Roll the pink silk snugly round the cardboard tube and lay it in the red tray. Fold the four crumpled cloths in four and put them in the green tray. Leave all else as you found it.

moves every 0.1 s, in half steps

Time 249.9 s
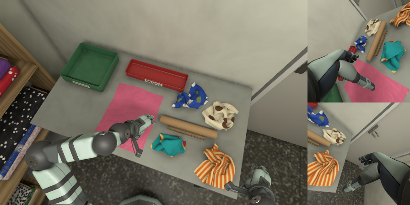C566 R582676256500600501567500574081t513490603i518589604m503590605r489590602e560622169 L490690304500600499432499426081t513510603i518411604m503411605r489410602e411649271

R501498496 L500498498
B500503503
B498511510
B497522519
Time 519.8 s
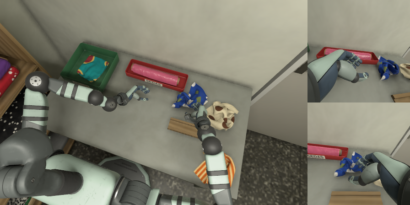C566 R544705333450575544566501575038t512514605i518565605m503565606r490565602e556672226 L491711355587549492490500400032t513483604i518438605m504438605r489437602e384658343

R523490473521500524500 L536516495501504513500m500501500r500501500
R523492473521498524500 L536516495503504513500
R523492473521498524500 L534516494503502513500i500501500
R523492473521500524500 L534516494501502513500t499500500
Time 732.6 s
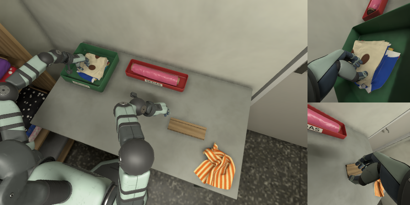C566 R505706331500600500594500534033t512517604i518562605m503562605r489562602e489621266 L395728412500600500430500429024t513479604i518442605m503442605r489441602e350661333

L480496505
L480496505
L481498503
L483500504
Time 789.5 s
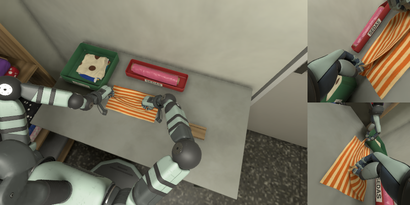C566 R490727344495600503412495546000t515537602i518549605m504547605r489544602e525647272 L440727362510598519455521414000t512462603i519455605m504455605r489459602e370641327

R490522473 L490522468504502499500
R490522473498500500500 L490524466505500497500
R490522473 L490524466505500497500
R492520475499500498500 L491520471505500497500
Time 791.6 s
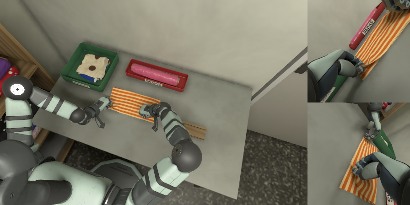C566 R488733336502600499412502547000t515537603i518549605m504547605r489544602e524644270 L437735351513596525455528415000t512462603i519455605m504455605r489459602e378643328

R499486498496500493500
R499490498495500495500
R500494500497500495500
R498496500t499511495
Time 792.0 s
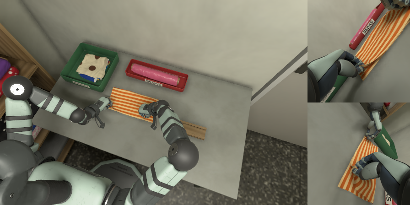C566 R488731336506600497412507546000t515537603i518549605m504547605r489544602e522641271 L437735351513596525455528415000t512462603i519455605m504455605r489459602e378643328

hold
hold
hold
R501500496
R503502495500500498500
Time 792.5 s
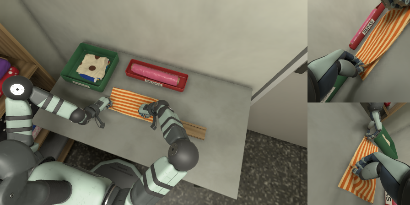C566 R488731335507600497412507546000t515537602i518549605m504547605r489544602e522641270 L437735351513596525455528415000t512462603i519455605m504455605r489459602e378643328

R505504495499500496500
R505504495
R501506496
R496510499501498502500
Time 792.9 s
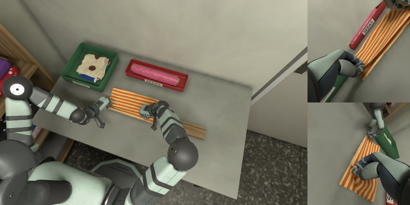C566 R489733335508600496412509546000t515537602i518549605m504547605r489544602e521641271 L437735351513596525455528415000t512462603i519455605m504455605r489459602e378643328

R494510500503498505500
R494508500503498505500
R494508499503498505500
R494508499501498504500
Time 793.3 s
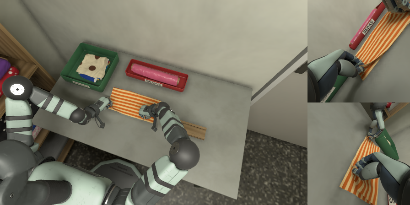C566 R488735335504600498411505545000t515537602i518549605m504547605r489544602e523644271 L437735351513596525455528415000t512462603i519455605m504455605r489459602e378643328

R494506499501498502500
R496502499
hold
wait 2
R499500498500498502500
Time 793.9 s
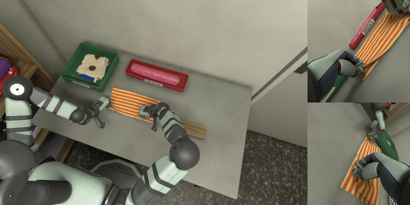C566 R487736335504600499410504544000t515537602i518549605m504547605r489544602e523644272 L437735351513596525455528415000t512462603i519455605m504455605r489459602e378643328

R499502498501498504500
R500504500503498505500
R500506500503498505500
R499498498500500500500
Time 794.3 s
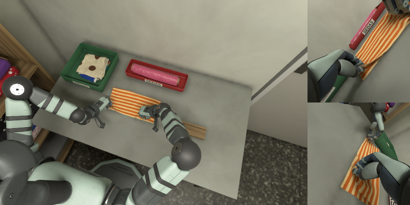C566 R487736335500600500410500543000t515537602i518549605m504547605r489544602e525646272 L437735351513596525455528415000t512462603i519455605m504455605r489459602e378643328

hold
Ri499491497
hold
hold
hold
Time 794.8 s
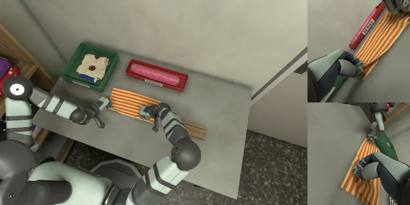C566 R487736335501600499410501543000t515537603i517549605m504547605r489544602e524645271 L437735351513596525455528415000t512462603i519455605m504455605r489459602e378643328

R502500499t500509496i500492497
Rt499507497i500493498m500498499
R505500497501500502500t499504498i500495498m500499499r500501500
R505500495t498497500i500498499m499502500r500504500
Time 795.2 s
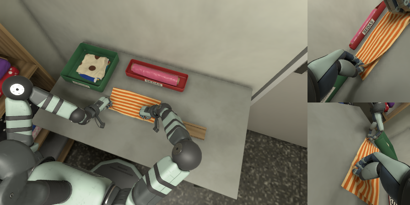C566 R488736335500600500410500543000t514536603i517549605m504547604r489545602e525646271 L437735351513596525455528415000t512462603i519455605m504455605r489459602e378643328

R505500495t498490502i500503500m499505501r500507500
R503498497500498500500t498491502i500502501m500503501
R503498497t499490502i500506501m500505501r500507500
R503498497t500497500i500503500m500502500r500503500
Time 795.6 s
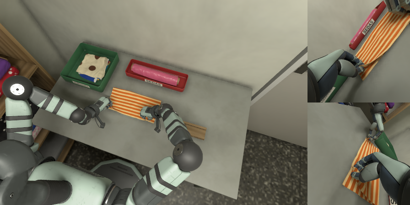C566 R489736335500600500409500542012t512527604i517551605m503551605r489552602e526646270 L437735351513596525455528415000t512462603i519455605m504455605r489459602e378643328

R503498497501500502500t500496500i500506500m500504500r500505500
R503498497t501500500i500502500m500501500r500501500
R505500497t500496500i500503500m500504500r500503500
Rt500498500i500501500m500502500r500501500
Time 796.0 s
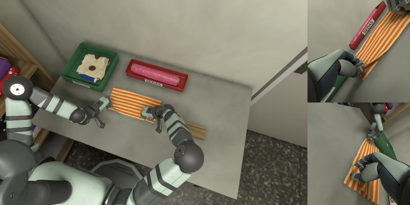C566 R490736334498600501409498542020t513523604i517556605m503556605r489556602e526646270 L437735351513596525455528415000t512462603i519455605m504455605r489459602e378643328

R503498497t500495500i500504500m500505500r500504500
R505498497502500500500t500499500i500501500m500501500r500501500
R505498497t500496500i500504500m500504500r500504500
R503498497t500494500i500505500m500506500r500506500
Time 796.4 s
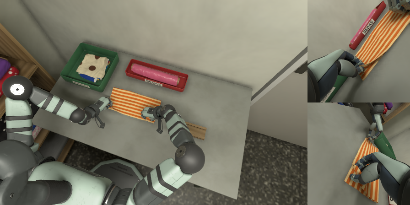C566 R491736334498600501409498542027t512520604i517559605m503559605r489559602e527646269 L437735351513596525455528415000t512462603i519455605m504455605r489459602e378643328

Ri500505500m500505500
hold
R499500498
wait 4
R496498499
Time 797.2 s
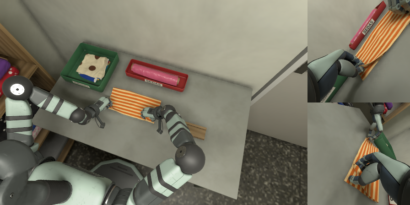C566 R491736334498600501409498542035t512515604i518563605m503563605r489564602e527646269 L437735351513596525455528415000t512462603i519455605m504455605r489459602e378643328

hold
hold
hold
R498496500500498502500t500501500r500497500
R496494501t500506500i500497500m500498500r500494500
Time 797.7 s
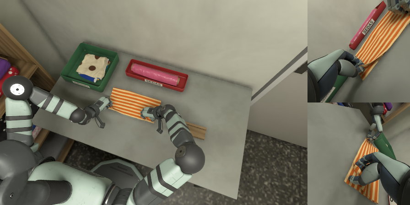C566 R491736334497600501409497542035t512515604i518563605m503563605r489563602e527647269 L437735351513596525455528415000t512462603i519455605m504455605r489459602e378643328

R493496502t501510498i500495499m500497499
R494498500m500497499r500496500
R494500500t500500501i500499500m500497500
R494500500t499500502i500497501m500495501r500496500
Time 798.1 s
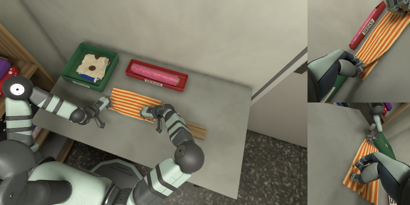C566 R489736334497600501409497541024t513522604i517559605m503560605r489557602e527647269 L437735351513596525455528415000t512462603i519455605m504455605r489459602e378643328

R494500500t499500501i500493501r500495500
R492498500t500504500i500495500m500495500r500495500
R492498500t500506500i500495500m500494500r500495500
R494498500t500505500i500494500m500494500r500495500
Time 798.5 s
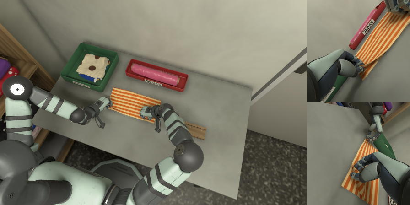C566 R488736335497600501409497541015t513525605i517553605m503554606r489552602e526647270 L437735351513596525455528415000t512462603i519455605m504455605r489459602e378643328

R494500500t500505500m500494500r500495500
R496500501t500505500i500494500m500494500r500495500
R496498499t500505500i500494500m500494500r500495500
Rt500506500i500494500m500494500r500494500
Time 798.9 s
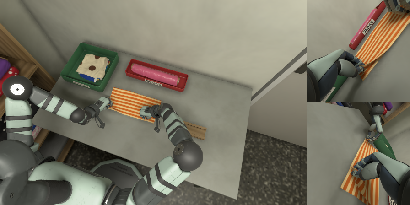C566 R487736335497600501409497541002t513532605i518546606m503546606r489545602e526647271 L437735351513596525455528415000t512462603i519455605m504455605r489459602e378643328

Rt500506500i500493499m500494500r500494500
Rt500507499i500493498m500493499r500494500
Rt500508499i500496499m500497499
Rt501511497i499494498m501496498
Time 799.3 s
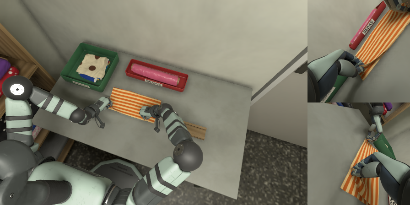C566 R487736335497600501409497541000t512532606i518544606m503543607r489538603e526647271 L437735351513596525455528415000t512462603i519455605m504455605r489459602e378643328

R500500500t501516495i499491497m501494497
Rt501520493i499488495m501491496
hold
Rt501519494
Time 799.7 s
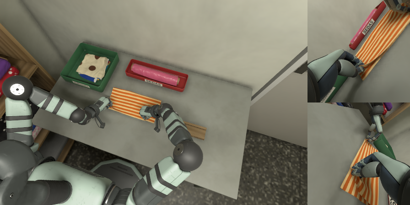C566 R487736335497600501409497541000t513532606i520542606m503543607r489538603e526647271 L437735351513596525455528415000t512462603i519455605m504455605r489459602e378643328

R499498498499500498500i497490496
R499494498497502495500
R498492500495502488500t501520494
R498488500492500482500
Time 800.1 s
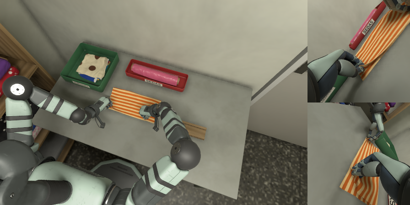C566 R488735335504600498409504542000t512533606i519542606m503543607r489538603e524644271 L437735351513596525455528415000t512462603i519455605m504455605r489459602e378643328

R498484501491500479500
R498484501489502477500i498489496m501491496
R498488500489500477500
R498492500489500477500
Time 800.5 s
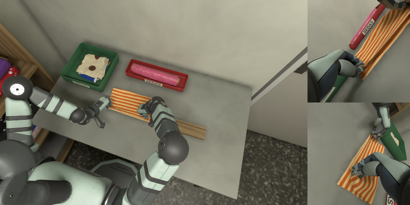C566 R488732335521597490412523541000t513533606i520542605m503543608r489538603e514638275 L437735351513596525455528415000t512462603i519455605m504455605r489459602e378643328

R498494500489500477500
R498494500489500477500
R500496498489500477500
R500496498491500479500
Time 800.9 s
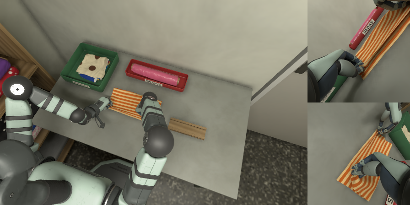C566 R488731335537591482417541538000t513533606i520542605m503543608r489538603e503635279 L437735351513596525455528415000t512462603i519455605m504455605r489459602e378643328

R500496498492500482500
R500498498493500486500
R500500498496500491500
hold
